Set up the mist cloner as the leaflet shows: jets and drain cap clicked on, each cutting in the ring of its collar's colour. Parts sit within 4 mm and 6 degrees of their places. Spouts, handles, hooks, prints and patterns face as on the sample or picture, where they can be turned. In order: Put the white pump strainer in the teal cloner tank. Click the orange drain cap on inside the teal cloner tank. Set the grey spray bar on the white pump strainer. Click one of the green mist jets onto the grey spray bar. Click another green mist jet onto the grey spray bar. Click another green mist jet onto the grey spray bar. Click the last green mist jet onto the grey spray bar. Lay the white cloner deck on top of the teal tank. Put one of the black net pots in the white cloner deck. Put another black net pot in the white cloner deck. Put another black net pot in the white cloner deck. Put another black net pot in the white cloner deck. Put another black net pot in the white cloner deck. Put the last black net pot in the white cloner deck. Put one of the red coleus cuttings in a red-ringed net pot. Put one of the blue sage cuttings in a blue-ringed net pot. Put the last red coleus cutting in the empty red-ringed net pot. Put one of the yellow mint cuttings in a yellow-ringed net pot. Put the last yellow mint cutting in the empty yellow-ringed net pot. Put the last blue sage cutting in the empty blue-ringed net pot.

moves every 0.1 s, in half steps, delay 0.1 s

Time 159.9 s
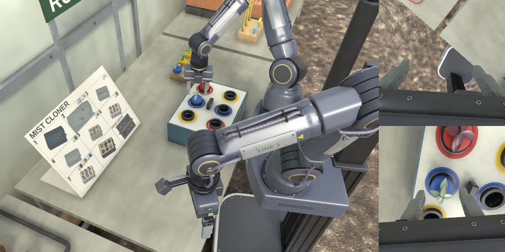C546 R513713507499600501600501496058e566608536 L509677348500600500478500598110e583592360

R503424554500496498500
R503456588500494498500
R503492606498494500500
R506516612500496500500
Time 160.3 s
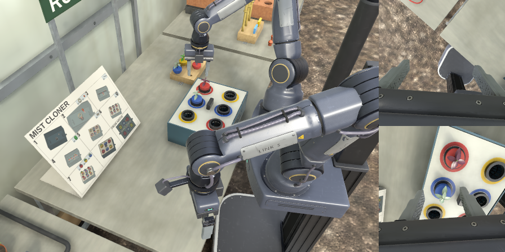C546 R513700521500600500600500500062e579602534 L509677348500600500478500598110e583592360

R506528612500496500500
R506530612500494500500e502526534
R506528612e501530538
R505528610502496500500e499532538
